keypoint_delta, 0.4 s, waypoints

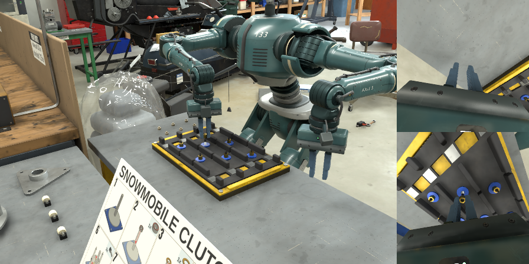R -2 510 1145, -1 100 0, 99 1 15, 12. L 283 482 810, -1 100 -1, -89 0 45, 21. Base. Camera 585, -2 40 92, 100 5 0

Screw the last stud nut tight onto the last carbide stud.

R500519499513501503489500499 B500500500
